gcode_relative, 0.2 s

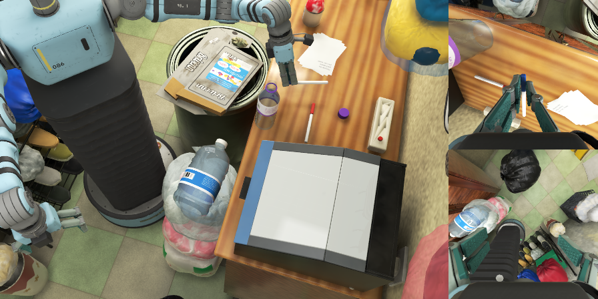R 552 -212 131, 0 0 -100, 0 -100 0, 120. L 402 548 72, 34 13 -93, -84 48 -24, 9. Camera 938 17 1100, -37 21 -90, 48 88 1

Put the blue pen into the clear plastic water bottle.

T2 G91 G1 X24.7 Y-5.0 Z26.7 A-2.9 B-6.1 C11.1 S0.2
